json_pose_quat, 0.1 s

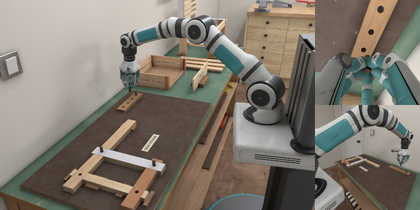R 711 -280 121, 8 -3 -100, 73 -68 8, 6, tips 0 -11 146, 10 -3 145, 6 9 146, -7 9 145, -10 -3 145. Base. Camera 227 1034 743, 22 -85 -47, -97 -23 -3
{"arm": {"position": [0.711, -0.280, 0.121], "rotation": [0.031, 0.915, 0.401, 0.029], "gripper": 0.006, "thumb": [0.000, -0.011, 0.146], "index": [0.010, -0.003, 0.145], "middle": [0.006, 0.009, 0.146], "ring": [-0.007, 0.009, 0.145], "little": [-0.010, -0.003, 0.145]}, "base": [0.000, 0.000, 0.000]}

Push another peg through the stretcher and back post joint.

{"arm": {"position": [0.711, -0.243, 0.129], "rotation": [0.081, 0.900, 0.420, 0.081], "gripper": 0.000, "thumb": [0.000, 0.003, 0.136], "index": [-0.010, 0.003, 0.131], "middle": [-0.007, -0.009, 0.131], "ring": [0.006, -0.009, 0.131], "little": [0.010, 0.003, 0.131]}}
